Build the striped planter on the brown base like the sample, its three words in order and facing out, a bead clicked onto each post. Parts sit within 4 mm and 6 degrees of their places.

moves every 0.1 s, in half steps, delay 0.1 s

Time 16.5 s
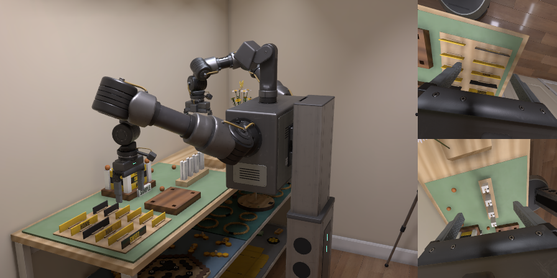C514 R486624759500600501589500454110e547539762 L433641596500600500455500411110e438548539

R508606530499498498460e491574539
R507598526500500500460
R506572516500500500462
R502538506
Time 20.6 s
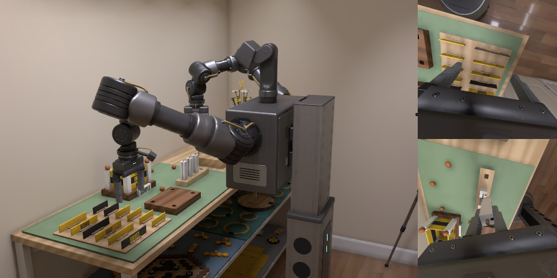C514 R484626744500600500600500509024e540540760 L433641596500600500455500411110e438548539

R478512392500414500500
R477520391498414501500
R477524393498416501500
R477530393499414498500
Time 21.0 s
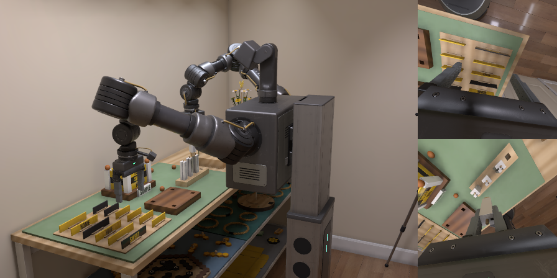C514 R479629722500600500576500565024e527539751 L433641596500600500455500411110e438548539

R478534395499414498500
R478536392498414501500
R478536395498416501500
R478536392498414501500
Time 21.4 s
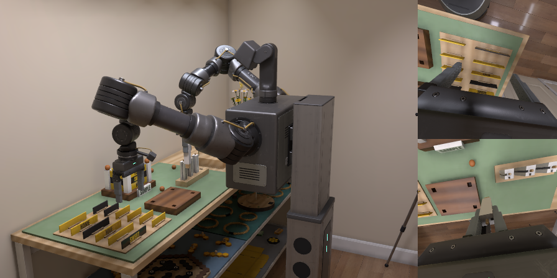C514 R475635703500600500531500595024e516540742 L433641596500600500455500411110e438548539

R477536393500416500500e435512416
R477536393500414500500e440512409
R477536393500416500500e446514407
R478534395498416501500e453516406
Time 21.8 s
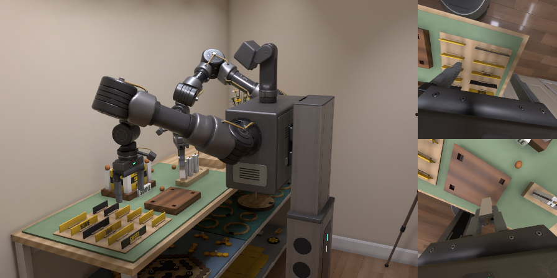C514 R470643680501600501469500595024e502543724 L433641596500600500455500411110e438548539

R479530399498418501500
R481524414498430501500
R485518428498442501500
R491512453500460500500
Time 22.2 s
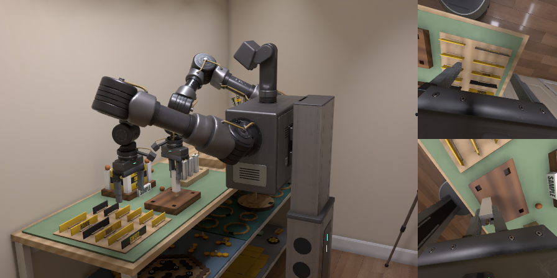C514 R465650659500600501422500563024e493547705 L433641596500600500455500411110e438548539

R495508470500474500500
hold
R500500497
hold
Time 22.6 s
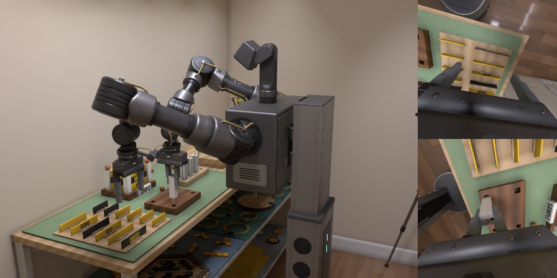C514 R464651652500600501411500545024e491548697 L433641596500600500455500411110e438548539

R500500500500500500500
hold
hold
hold
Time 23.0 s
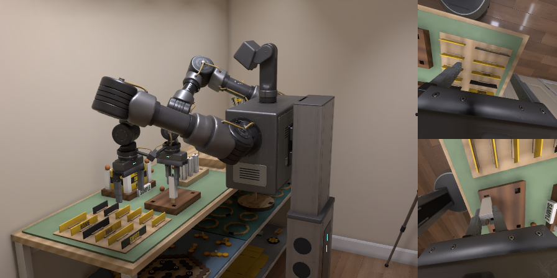C514 R464651652500600500411500545024e491548697 L433641596500600500455500411110e438548539

R500500500
R500504497
R500512497
R500520497
R500524500
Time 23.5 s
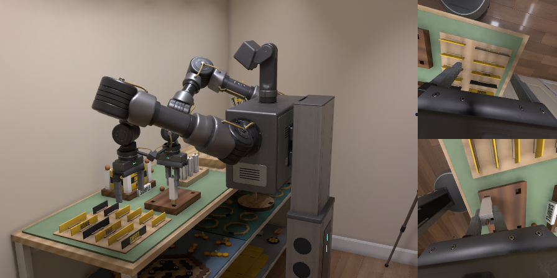C514 R464654651500600500411500546024e490550697 L433641596500600500455500411110e438548539

R500524500
R500526500
R500528500
R500518500
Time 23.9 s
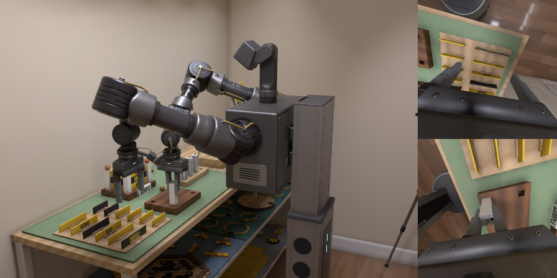C514 R464659651500600500411500545024e488554696 L433641596500600500455500411110e438548539

hold
hold
R500502500500500500514
hold
hold
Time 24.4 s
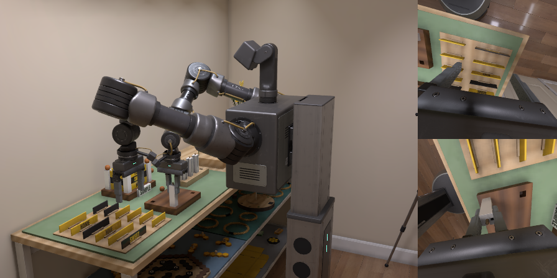C514 R464660651500600500411500546036e488555696 L433641596500600500455500411110e438548539

hold
R500488500
R500468500
R501446504500502500500
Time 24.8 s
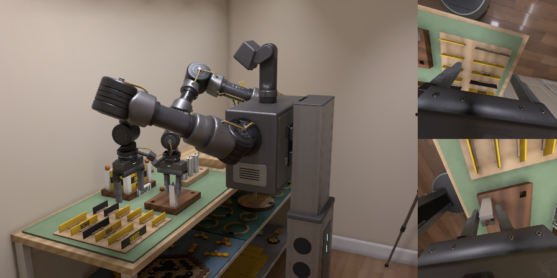C514 R464659651500600500411500545038e489553696 L433641596500600500455500411110e438548539

R502426511500506500500e529444515
R502430524500514500500e529448525
R504454541500524500500e524468540
R504480563500536500500e517488557
